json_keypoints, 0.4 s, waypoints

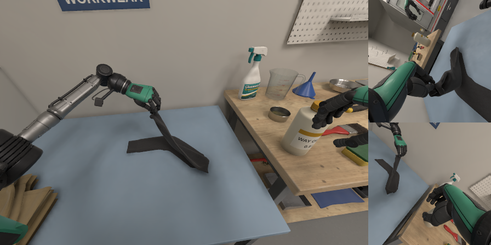R 411 -213 1112, 21 15 -97, 79 55 26, 30, tips 15 24 124, 21 69 125, 4 69 125, -13 70 122, -28 72 109. L 581 267 982, 33 -26 -91, 11 97 -24, 0, tips 16 -42 124, 21 -52 126, 3 -47 125, -13 -47 121, -28 -49 109. Base. Head 14 33. Camera 137 21 1317, 75 20 -63, 24 -97 -3
{"right": {"points": [385.6, -231.4, 1227.9, 391.4, -227.2, 1105.5, 431.1, -199.6, 1118.6], "thumb": [15.1, 24.1, 124.1], "index": [20.8, 69.1, 125.1], "middle": [4.1, 69.2, 125.0], "ring": [-12.6, 69.7, 122.0], "little": [-27.6, 72.4, 109.4]}, "left": {"points": [541.3, 298.1, 1091.3, 581.8, 276.6, 980.0, 579.7, 257.3, 984.8], "thumb": [15.5, -41.7, 123.5], "index": [21.3, -51.9, 126.1], "middle": [3.3, -47.0, 125.3], "ring": [-12.9, -46.8, 121.4], "little": [-27.9, -49.2, 109.2]}, "base": [0.0, 0.0, 0.000], "head": [0.244, 0.574]}

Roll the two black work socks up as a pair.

{"right": {"points": [385.4, -231.3, 1227.9, 391.2, -227.2, 1105.5, 431.0, -199.5, 1118.6], "thumb": [15.3, 23.9, 124.1], "index": [20.8, 69.2, 125.1], "middle": [4.2, 69.6, 124.8], "little": [-27.4, 73.0, 109.4]}, "left": {"points": [548.0, 316.0, 1077.8, 587.8, 293.4, 966.5, 587.5, 274.2, 972.1], "thumb": [21.5, -81.4, 98.6], "index": [18.7, -25.1, 111.7], "middle": [5.6, -34.9, 117.9], "ring": [-12.9, -46.7, 121.4], "little": [-27.9, -49.7, 109.1]}}
